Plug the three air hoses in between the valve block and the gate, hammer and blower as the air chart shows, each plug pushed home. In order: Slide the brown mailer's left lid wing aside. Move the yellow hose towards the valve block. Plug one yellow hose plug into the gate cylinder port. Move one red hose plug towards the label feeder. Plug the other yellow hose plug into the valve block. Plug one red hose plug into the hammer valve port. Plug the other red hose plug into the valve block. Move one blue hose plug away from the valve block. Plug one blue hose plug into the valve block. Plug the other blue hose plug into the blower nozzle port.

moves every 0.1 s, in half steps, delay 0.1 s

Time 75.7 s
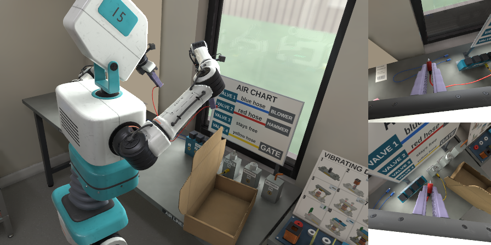C528 R541629537533594498496499400013e521574463 L475631599546579541566500425013e385623590

R581522483501500506500 L539522472498486502500e547478505
R575526472503498506500 L541524467496486502500e551474503
R572534462503498506500 L543528465494486503500e549474503
R566540457501496506500 L542530463496488502500e552470498
R560546457 L542532461496490502500e550474499
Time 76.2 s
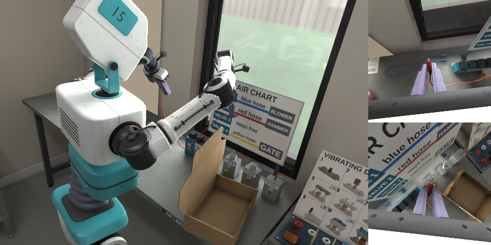C528 R563637530526596500497500400013e530580458 L486638590538581544576500435013e399616591

R556550458500494502500 L542534461496492502500e548480495
R552556456500492502500 L540540462496492502500e551490492
R549560454500492502500 L540542460496494500500e553492488
R543560455500490500500 L540542458498496500500e553494486
R535564454500488500500 L537548454498498500500e555508484
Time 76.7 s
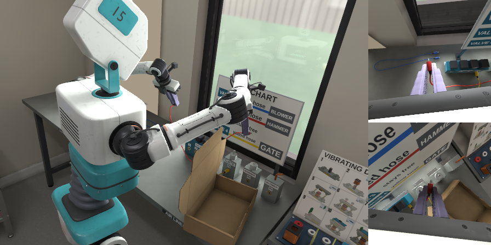C528 R577652518524597501504500400013e540587446 L498648579533583545581500441013e413612589

R531564454500484500500 L539552452496498502500
R523562455500478500500 L537556450
R513558456500476500500 L535558448498502500500
R500552460500474500500 L531558448
R492546465500470500500 L525558451498504500500
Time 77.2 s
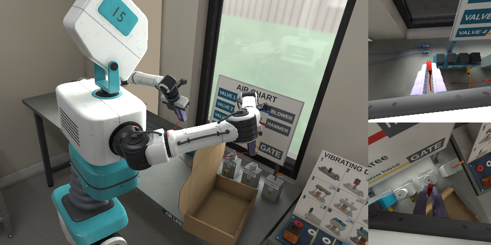C528 R584669505524597506523500403013e546595431 L508663566531585543581500441013e428617584

R487542471498468502500 L521558455500506500500
R486540477498470502500 L520558460500506500500
R488542483500470500500 L518556464500506500500
R491548487500470500500 L517556470498506498500
R493552491500470502500 L517562474498506500500
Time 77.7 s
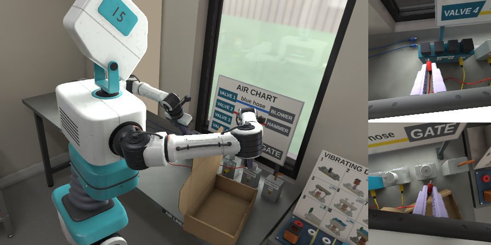C528 R580681499521597512550500414013e548601420 L514679554533585542578500438013e437625579

R495556494500470502500 L516564480500508500500
R500560498500472500500 L519564486500508500500
R500562500500476500500 L517564490498506500500
R500560500500482500500 L516560498e505518491
R500556500500488500500e501520508 L515552504500502498500e501516494
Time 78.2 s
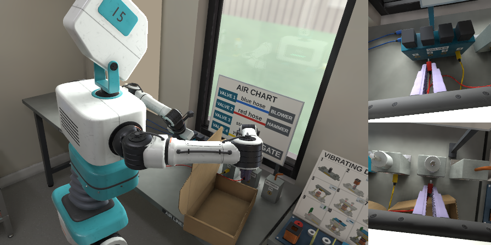C528 R580697498516597516571500429013e549609417 L518697550534585539575500433013e440634575

R500542502500492500500 L511538505
R500526502 L506524503500502500500
R500512500 L504510504
hold
R500500500
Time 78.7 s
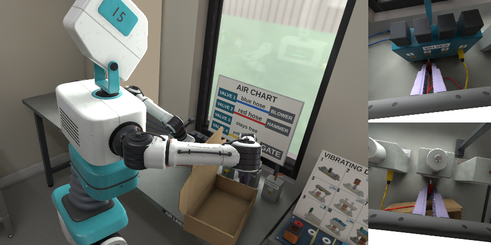C528 R580705498515597517574500433013e549613419 L521705551535585539574500433013e440637573

hold
R502500500
R504498504
R507498507
R509500511
R511500513
R511496513502500498500
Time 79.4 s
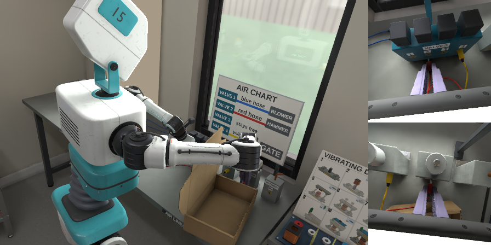C528 R581705500515597517574500433013e549613421 L521705551535585539574500433013e440637573

R516494516506500495500
R518492520507500493500
R518488522509500493500 L500502500
R518488522
hold
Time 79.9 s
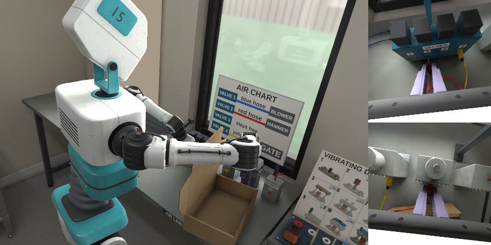C528 R582705501515597518574500433013e549614422 L521704551535585539574500432013e440637573

hold
hold
R514486517506500495500
R514484519504500498500
R514482521502500498500
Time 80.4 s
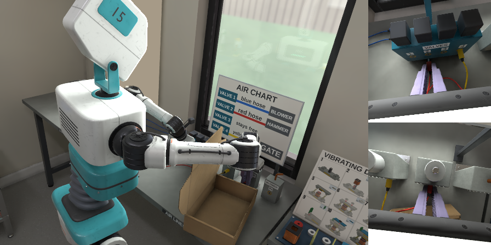C528 R583705501515597517574501433013e549614423 L521705551535585539574500433013e440637573

R516482520504500498500
R516480522504500498500
hold
hold
R507490509504500496500
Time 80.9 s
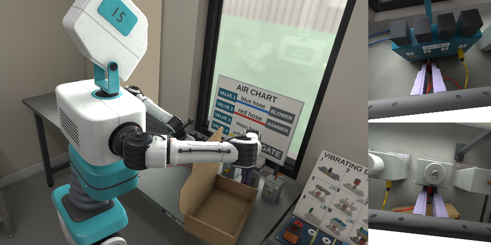C528 R583705501512598513574500433013e549614427 L521704551535585539574500433013e440637573

R500498500502500500500
R498500498500500500500
R498500498500500500500
hold
R498500498
R498500496500500502514
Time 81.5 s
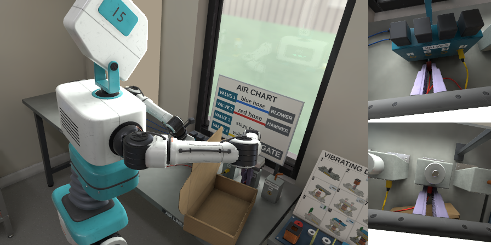C528 R583705501512598514574500433013e549614426 L521705551535585539574500433013e440637573

R498500498
R500500500
R500500500498500500500 L504498504498500502500
R500498500 L507498507496500502500
R498488498 L509498507496500502500
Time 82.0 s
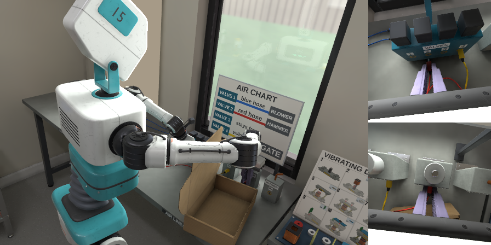C528 R583705501512598514574501433013e549614426 L521705551535586538574500433013e440637573

R498476498 L507500507496500502500
R498456496 L507498507
R498452496 L509498511
R498462498 L512498515502500498500
R498478498 L512498521504500498500
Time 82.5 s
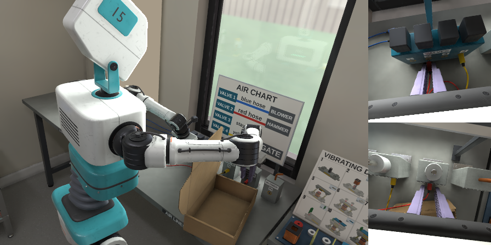C528 R582697501512598514574500433027e549611424 L523705553533587536574500432013e440636573

R500490498 L515496525506498495500
L517496526
L515496527
hold
R500502502
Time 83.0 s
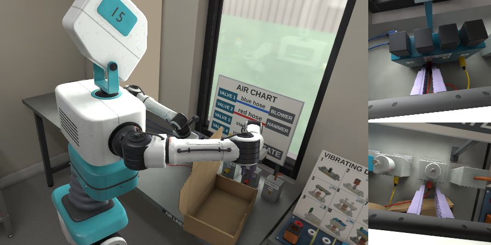C528 R582694500512598514574500433027e549609423 L525705555534587536574500432013e441636573

hold
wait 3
R502504502
hold
hold
hold
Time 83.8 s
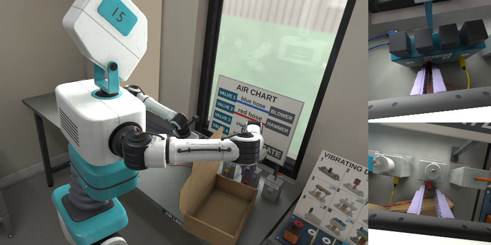C528 R582694500512598513574500433027e549609423 L525705555534587536574499432013e441636573

L503498510504498498500
L498500500500500500500
R500500502 L498500498
hold
L498500498
hold
L498500498500500500514
hold
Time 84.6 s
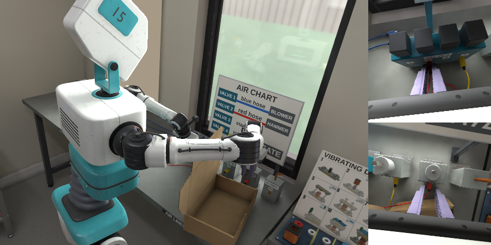C528 R582694501511598513574500433027e549609423 L525705555534587536573499432013e440636573

L500500500
hold
L500496498
L496484496
L490470497500504500500
L470456501500512500500
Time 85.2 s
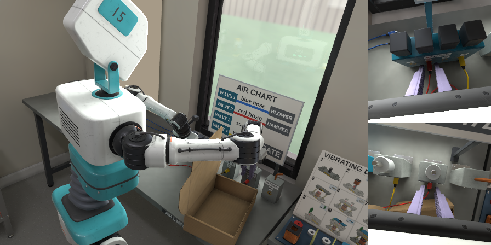C528 R582694501512598513574500433027e549609423 L524703555534587536573499432027e440635574

L452450507500522500509
L441464514500530502500
L438482521500534502500
L438498525500536500500
L443504528500536500500e403482533
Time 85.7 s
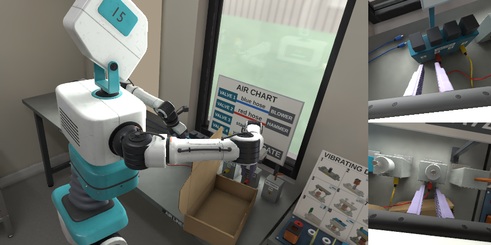C528 R582694501511598513574501433027e549609423 L511693557541587528557500418036e424629584

L448508536500536500500e402480525
L456510543500536500500e407482516
L470514558500536500500e416484509
L483516570500536500500e434486503
L505520580500536500500e466486502
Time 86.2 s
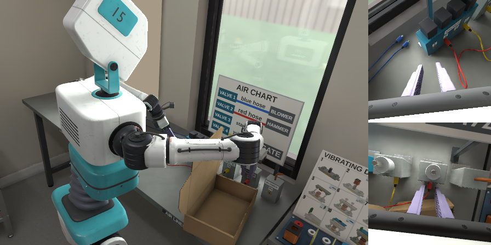C528 R582694501511598513574501433027e549609423 L499696569549586512525500403036e398625590

L527520584500536500500e496496500
L547518581500536498500e526508499
L554520575502536498500e554512498
L555518564502532500500
L552512553502528498500
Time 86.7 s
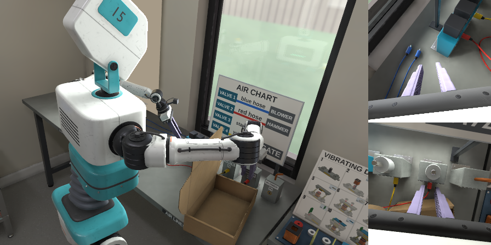C528 R582695501512598513574500433027e549609423 L507701591551586495491499400036e400625590

L536510534502520498500
L522506520502512500500
L511504509
hold
hold
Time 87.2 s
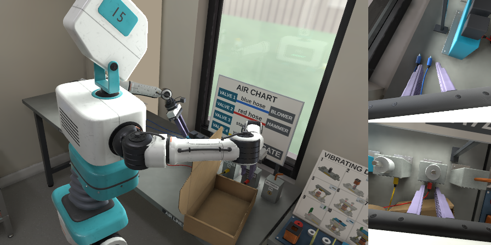C528 R582694501512598513574500433027e549609423 L516703599550586487475500403036e412629588

hold
L508512499
L518526496500502500500
L523538493
L523540493
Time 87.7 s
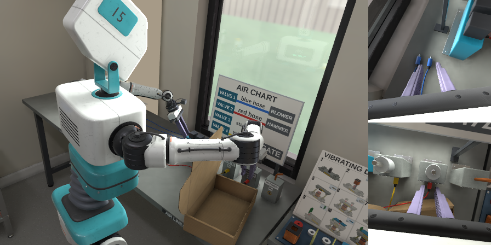C528 R582694501512598513574500433027e549609423 L518706599550586487475500403036e414630587

L517534494
L512524497
L506514499
hold
hold
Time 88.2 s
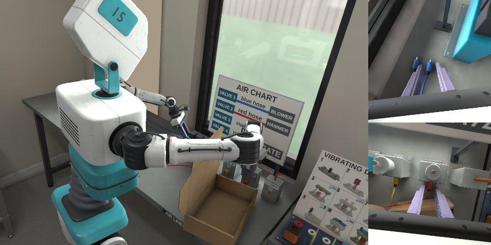C528 R582694501512598513574500433027e549609423 L522714598550586487474500403036e420635585

L500498500500500500464
hold
L500500500
hold
hold
hold
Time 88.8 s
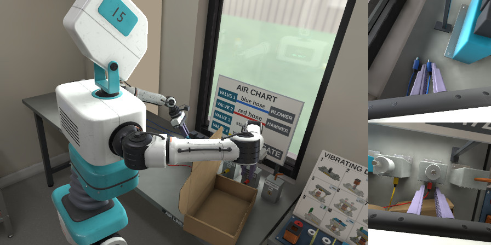C528 R582694501512598513574500433027e549609423 L522714598550586487474500403013e420635585

L498498500
L494486501
R500498500 L490470497
R500484498 L470454483500496500500
R498464496 L448448467500492502500
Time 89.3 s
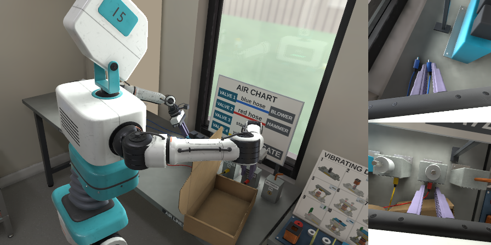C528 R582694501511598513574500433027e549609423 L521711597550586487475500403013e417633586

R494434497498500502500e498466496 L435454453500488502500
R494408499498500502507e496456496 L429466441498486502500
R492398503498502502500e494456501 L430476433498484502500
R488396505e492456505 L434480427498484502500
R487396513498504500500e489454513 L443482420498484502500
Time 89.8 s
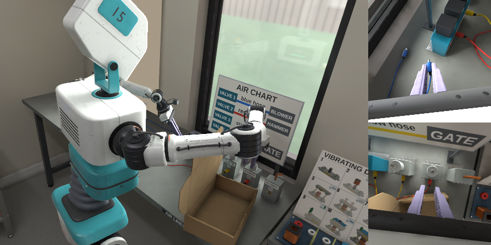C528 R581675500510599513574501432028e548600422 L504700584550586494487501401013e397624591

R484398522e486452524 L450484413498484504500
R480402534500506500500e486456534 L462486408498482504500
R477408545502508498500 L470488407498482502500
R470418558502508496500 L478492404498484502500
R461430565504510496500 L486496403498482502500
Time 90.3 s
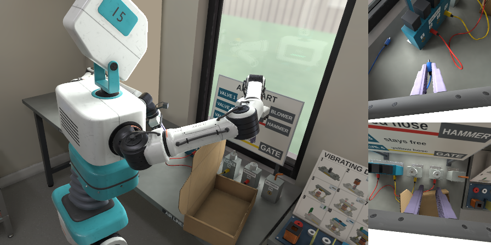C528 R576647508512599512570501429034e544588428 L491695560549587502503500400013e391622591

R442446561505516493500 L500500403500482502500e586522495
R427458550507520491500 L514504404500480500500
R413470531509524489500 L535512410500480498500
R405482516509526489500 L550522418500480498500
R410494506507524489500 L561534433500482496500e609544446
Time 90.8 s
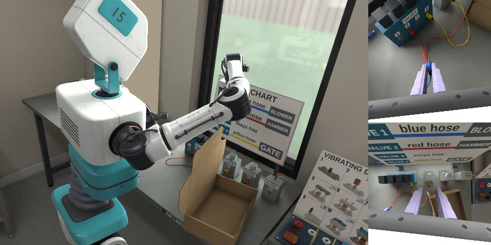C528 R558633522521597515558500418034e538579438 L493696534548587510521500402013e415631587

R423500498505520491500 L565544447501484494500e589542444
R445502496504514496500e484476502 L555552466502490496500
R468502497502508498500 L540556484500494498500
R484502498 L526544495
L512530501
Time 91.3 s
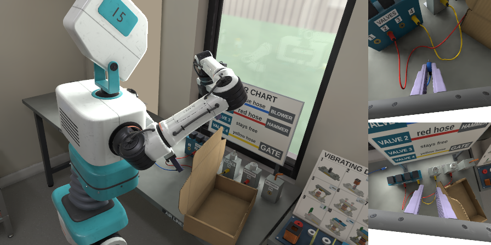C528 R540632522531594515544500410034e534571438 L508708521548586517534500406013e437642574

L504514502
hold
hold
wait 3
R500498500
hold
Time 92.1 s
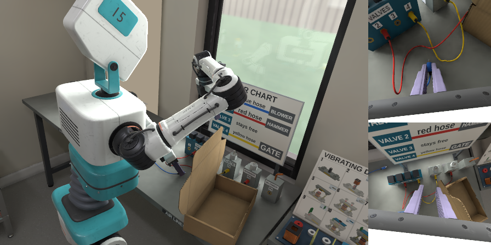C528 R540632522531594515543500410034e534571438 L509712521548586517533500406013e437644573

hold
hold
L500508500
L500514500500500500515
L500510500
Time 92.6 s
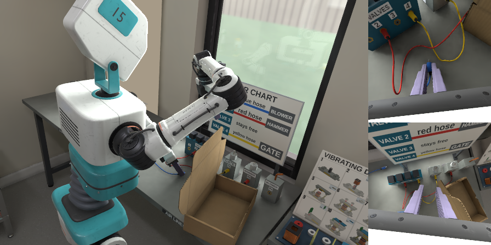C528 R540632522531594515543500410034e534571438 L509713521548586517533500406013e437644573

hold
hold
hold
hold
L500498500
L498484502
